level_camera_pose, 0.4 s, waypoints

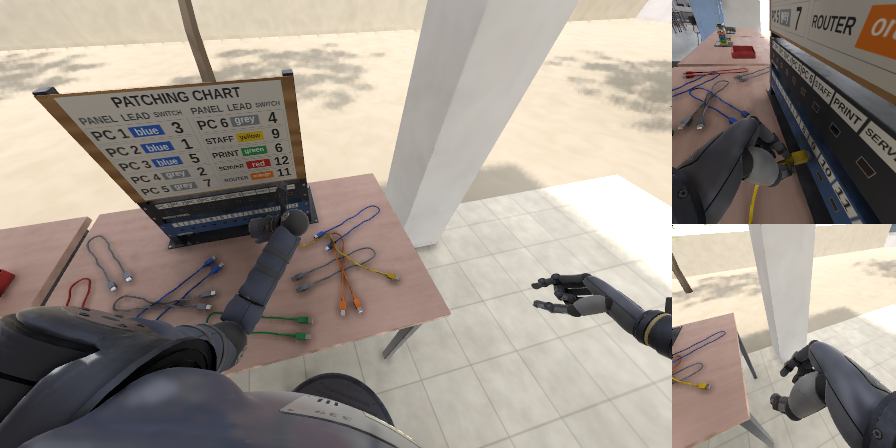R 443 469 197, -58 77 29, 45 0 90, 17, tips 15 25 124, 15 69 126, 6 43 74, -10 40 66, -22 39 60. L -241 583 491, -15 76 64, 97 0 23, 0, tips 14 -36 125, 16 -57 126, 7 -44 74, -10 -40 66, -21 -39 60. Base. Head 18 50. Camera 1461, 0 76 65, 100 0 0
R611617299442577529545500590017t500500500i500500500m500500500r500500500l500500500 L440646373485576564597500523000t500500500i500500500m500500500r500500500l500500500 B500500500 E500500

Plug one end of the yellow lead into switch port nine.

R611617299443577529544499590017l501499500 L439646375485577562597500523000t503474489i505529487m500500495r500500495l501499495
